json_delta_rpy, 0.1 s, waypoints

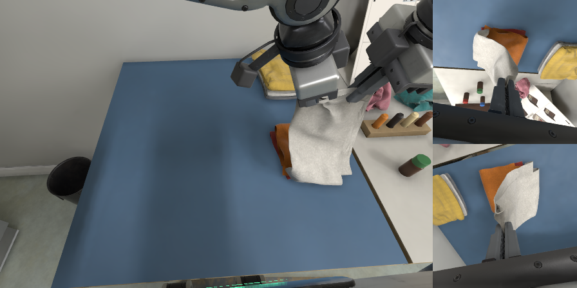R 376 -273 293, 21 14 -97, -98 1 -21, 3. L 373 -191 293, 19 -42 -89, 98 -2 22, 3. Base. Head -5 55. Camera 112 -6 545, 57 -5 -82, -9 -100 0

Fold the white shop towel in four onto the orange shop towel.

{"right": {"position": {"x": 39.7, "y": -2.4, "z": -33.6}, "rotation": {"roll": -0.3, "pitch": -3.0, "yaw": 0.0}, "grip": 0.00}, "left": {"position": {"x": 41.0, "y": -1.7, "z": -34.3}, "rotation": {"roll": -0.2, "pitch": -2.9, "yaw": 0.0}}, "base": {"forward": 0.3, "left": 0.0, "turn_left": 0.0}, "head": {"pan": 0.0, "tilt": -0.2}}
